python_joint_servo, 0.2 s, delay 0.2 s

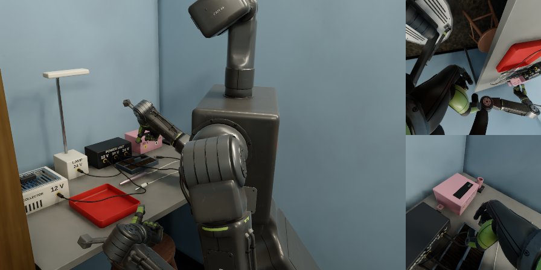R joints 26 30 17 85 -12 -97 87, 474 -595 87, 36 -5 -93, -33 -94 -8, 14, tips 18 26 107, 17 68 108, 6 43 74, -10 40 66, -22 39 60. L joints -16 13 -17 130 65 -79 128, 261 -32 98, 11 -97 19, 12 21 97, 14, tips 17 -27 106, 17 -67 107, 7 -44 74, -10 -41 66, -22 -39 59. Torso joints 427. Base. Camera -28 733 624, 16 -93 -33, -98 -18 2
right.servo_j([0.453, 0.530, 0.297, 1.478, -0.214, -1.694, 1.521])
right.gripper.move(0.014)
right.move_thumb(0.018, 0.026, 0.107)
right.move_index(0.017, 0.068, 0.108)
right.move_middle(0.006, 0.043, 0.074)
right.move_ring(-0.010, 0.040, 0.066)
right.move_little(-0.022, 0.039, 0.060)
left.servo_j([-0.272, 0.223, -0.292, 2.260, 1.137, -1.383, 2.234])
left.gripper.move(0.014)
left.move_thumb(0.017, -0.027, 0.106)
left.move_index(0.017, -0.067, 0.107)
left.move_middle(0.007, -0.044, 0.074)
left.move_ring(-0.010, -0.041, 0.066)
left.move_little(-0.022, -0.039, 0.059)
torso.move(0.427)
base.move(0.000, 0.000, 0.000)

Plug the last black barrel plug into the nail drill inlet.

right.servo_j([0.106, 0.568, 0.529, 1.692, 0.049, -1.453, 1.276])
right.move_little(-0.021, 0.039, 0.060)
left.servo_j([-0.273, 0.224, -0.291, 2.260, 1.138, -1.382, 2.233])
left.move_thumb(0.017, -0.026, 0.106)
left.move_index(0.017, -0.068, 0.107)
left.move_middle(0.007, -0.044, 0.073)
left.move_ring(-0.010, -0.041, 0.065)
left.move_little(-0.021, -0.039, 0.059)
